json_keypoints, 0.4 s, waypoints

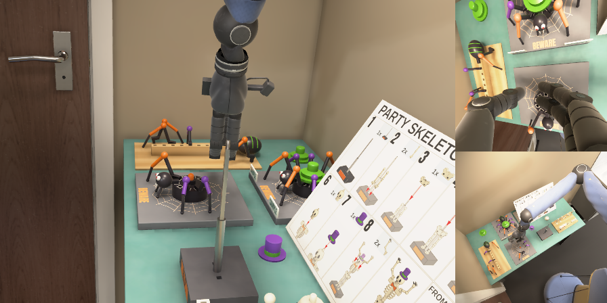R 752 -277 923, 23 21 -95, -73 -61 -31, 22, tips 0 -23 176, 15 22 178, -15 21 178. Base. Camera 20 -826 1276, 75 55 -37, 61 -79 8
{"arm": {"points": [723.7, -301.5, 1037.0, 767.0, -263.9, 929.5, 736.4, -289.4, 916.4], "thumb": [0.0, -22.8, 176.5], "index": [15.2, 22.0, 178.1], "middle": [-15.2, 21.2, 177.6]}, "base": [0.0, 0.0, 0.000]}

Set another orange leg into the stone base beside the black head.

{"arm": {"points": [780.8, -266.0, 1040.9, 833.4, -246.9, 932.7, 794.8, -257.3, 920.2], "thumb": [0.0, -22.8, 176.7], "index": [15.2, 21.9, 178.3], "middle": [-15.2, 21.6, 177.8]}}
